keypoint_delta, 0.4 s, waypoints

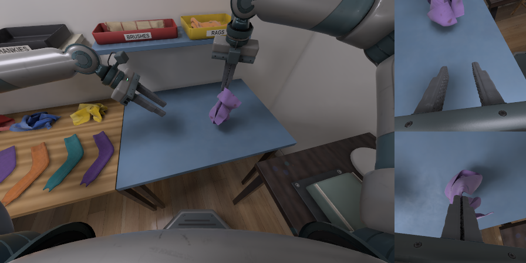R 109 301 460, -2 99 13, 98 5 -18, 2. L -140 358 398, 66 75 6, 9 0 -100, 44. Base. Head 0 52. Camera 548, 0 79 62, 100 0 0

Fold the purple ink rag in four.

R486497490518503492509500492 L500500500 B500500500 E500500
